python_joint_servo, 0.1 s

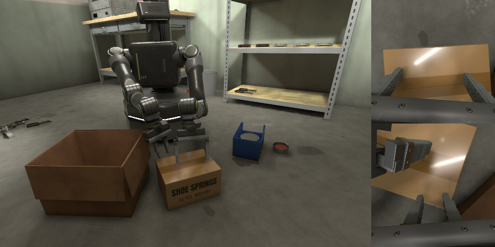R joints 63 -20 36 6 -85 -16, 630 126 174, 8 22 -97, 72 -68 -9, 33. L joints 40 10 76 5 -95 23, 671 251 174, 34 6 -94, 28 -96 3, 110. Torso joints 20. Camera 1341 294 616, -91 -9 -39, -8 100 -4
right.servo_j([1.102, -0.356, 0.622, 0.100, -1.482, -0.275])
right.gripper.move(0.033)
left.servo_j([0.693, 0.171, 1.331, 0.096, -1.666, 0.400])
left.gripper.move(0.110)
torso.move(0.020)

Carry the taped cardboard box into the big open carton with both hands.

right.servo_j([1.079, -0.344, 0.679, 0.153, -1.411, -0.211])
right.gripper.move(0.073)
left.servo_j([0.656, 0.247, 1.473, 0.239, -1.780, 0.473])
